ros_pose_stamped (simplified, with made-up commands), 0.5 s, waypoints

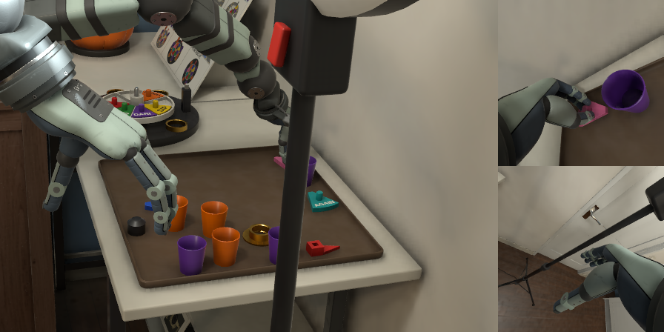R 426 -366 357, 0 0 -100, 100 0 0, 81, tips 13 -10 103, 18 89 104, 3 90 105, -11 90 102. L 569 466 28, 0 0 -100, -63 -78 0, 9, tips 13 -28 105, 20 -49 106, 5 -51 105, -8 -34 56. Base. Camera 583 -973 707, -6 90 -44, 99 9 6
right_pose: {position: {x: 0.4256, y: -0.3664, z: 0.3565}, orientation: {x: -0.707, y: -0.707, z: 0.001, w: 0.001}}
right_gripper: {position: 0.0806}
right_thumb: {thumb_x: 0.0125, thumb_y: -0.0103, thumb_z: 0.1033}
right_index: {index_x: 0.0178, index_y: 0.0890, index_z: 0.1043}
right_middle: {middle_x: 0.0033, middle_y: 0.0896, middle_z: 0.1053}
right_ring: {ring_x: -0.0105, ring_y: 0.0899, ring_z: 0.1022}
left_pose: {position: {x: 0.5692, y: 0.4655, z: 0.0281}, orientation: {x: 0.943, y: -0.332, z: 0.003, w: 0.001}}
left_gripper: {position: 0.0094}
left_thumb: {thumb_x: 0.0128, thumb_y: -0.0283, thumb_z: 0.1046}
left_index: {index_x: 0.0201, index_y: -0.0494, index_z: 0.1057}
left_middle: {middle_x: 0.0051, middle_y: -0.0512, middle_z: 0.1050}
left_ring: {ring_x: -0.0083, ring_y: -0.0340, ring_z: 0.0555}
base: {forward: 0.0000, left: 0.0000, turn_left: 0.000}

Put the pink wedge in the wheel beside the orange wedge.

right_pose: {position: {x: 0.4253, y: -0.3664, z: 0.3568}, orientation: {x: -0.707, y: -0.707, z: 0.001, w: 0.001}}
left_pose: {position: {x: 0.5688, y: 0.4656, z: 0.0284}, orientation: {x: 0.943, y: -0.332, z: 0.003, w: 0.001}}
left_gripper: {position: 0.0000}
left_thumb: {thumb_x: 0.0139, thumb_y: -0.0444, thumb_z: 0.0987}
left_index: {index_x: 0.0181, index_y: -0.0402, index_z: 0.1027}
left_middle: {middle_x: 0.0052, middle_y: -0.0437, middle_z: 0.1020}
left_ring: {ring_x: -0.0083, ring_y: -0.0340, ring_z: 0.0525}
base: {forward: -0.0001, left: 0.0002, turn_left: 0.000}
